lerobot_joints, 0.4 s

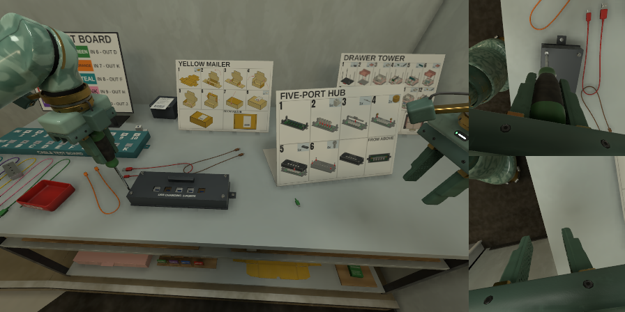R joints 125 71 -93 125 -117 129 -80, 377 -314 230, 0 -1 -100, 100 -1 0, 39. L joints 92 59 -62 108 151 -146 -173, 463 316 203, 1 1 -100, 98 -17 0, 29. Torso joints 285. Base. Camera 171 4 476, 74 4 -68, 5 -100 0
{"right_j1.pos": 124.6, "right_j2.pos": 71.2, "right_j3.pos": -92.5, "right_j4.pos": 124.9, "right_j5.pos": -117.5, "right_j6.pos": 129.0, "right_j7.pos": -80.3, "right_grip.pos": 36, "left_j1.pos": 92.4, "left_j2.pos": 58.8, "left_j3.pos": -62.4, "left_j4.pos": 107.9, "left_j5.pos": 151.2, "left_j6.pos": -146.4, "left_j7.pos": -172.5, "left_grip.pos": 26, "t1.pos": 284.5, "forward.pos": 0.0, "left.pos": 0.0, "turn_left.pos": 0.0}

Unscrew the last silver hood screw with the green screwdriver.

{"right_j1.pos": 124.6, "right_j2.pos": 71.2, "right_j3.pos": -92.5, "right_j4.pos": 124.9, "right_j5.pos": -117.5, "right_j6.pos": 129.0, "right_j7.pos": -80.3, "right_grip.pos": 36, "left_j1.pos": 90.5, "left_j2.pos": 58.9, "left_j3.pos": -61.4, "left_j4.pos": 108.5, "left_j5.pos": 149.5, "left_j6.pos": -145.5, "left_j7.pos": -173.2, "left_grip.pos": 17, "t1.pos": 284.6, "forward.pos": -0.1, "left.pos": 0.0, "turn_left.pos": 0.0}
